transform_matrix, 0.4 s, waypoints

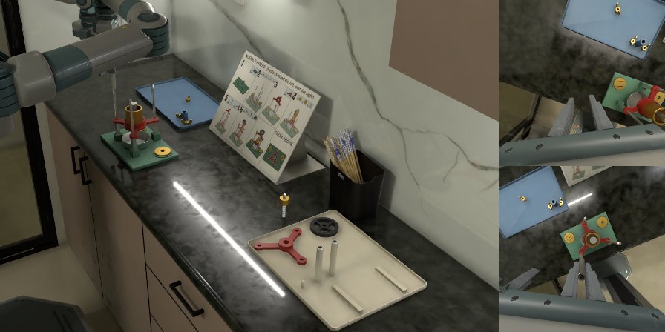R 507 177 276, 0 0 -100, -52 -85 0, 14. L 518 362 197, 0 0 -100, 49 -87 0, 37. Base. Camera -197 -1746 1140, 46 72 -52, 85 -53 1
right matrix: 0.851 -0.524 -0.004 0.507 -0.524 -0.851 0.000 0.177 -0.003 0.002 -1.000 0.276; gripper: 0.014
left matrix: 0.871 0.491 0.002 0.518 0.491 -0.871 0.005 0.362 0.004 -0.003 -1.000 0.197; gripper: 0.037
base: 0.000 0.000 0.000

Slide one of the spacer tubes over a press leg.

right matrix: 0.851 -0.525 -0.004 0.507 -0.525 -0.851 -0.001 0.177 -0.003 0.003 -1.000 0.217; gripper: 0.000
left matrix: 0.871 0.491 0.002 0.518 0.491 -0.871 0.006 0.362 0.005 -0.004 -1.000 0.196
